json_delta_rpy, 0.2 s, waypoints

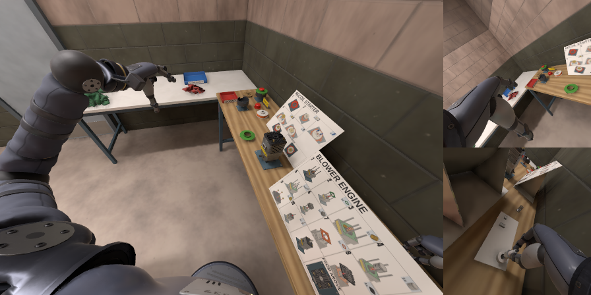R 378 -563 946, 0 0 -100, 90 44 0, 0, tips 15 38 125, 16 58 126, 6 44 66, -9 40 58, -21 41 53. L 519 329 1325, 47 -4 -88, -88 8 -47, 96, tips 15 13 123, 24 -106 124, 6 -106 126, -10 -40 66, -22 -39 60. Base. Camera 128 21 1553, 66 19 -72, 27 -96 0

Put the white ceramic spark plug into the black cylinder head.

{"right": {"position": {"x": 13.5, "y": 11.4, "z": 76.3}, "rotation": {"roll": 0.2, "pitch": -0.2, "yaw": -0.5}, "thumb": {"thumb_x": 1.1, "thumb_y": 12.4, "thumb_z": -3.9}, "index": {"index_x": 1.8, "index_y": -12.1, "index_z": -4.2}, "middle": {"middle_x": 0.0, "middle_y": 1.0, "middle_z": -2.6}, "ring": {"ring_x": -1.0, "ring_y": 1.7, "ring_z": -1.9}, "little": {"little_x": -0.1, "little_y": 1.2, "little_z": -2.4}}, "left": {"position": {"x": -0.5, "y": -0.4, "z": 0.5}, "rotation": {"roll": 0.2, "pitch": 0.2, "yaw": -0.2}, "thumb": {"thumb_x": 0.0, "thumb_y": 0.1, "thumb_z": 0.3}, "index": {"index_x": 0.0, "index_y": -0.3, "index_z": 0.0}, "middle": {"middle_x": -0.1, "middle_y": 0.3, "middle_z": -0.1}, "ring": {"ring_x": -0.1, "ring_y": -0.1, "ring_z": -0.7}, "little": {"little_x": 1.0, "little_y": -0.1, "little_z": -0.5}}}
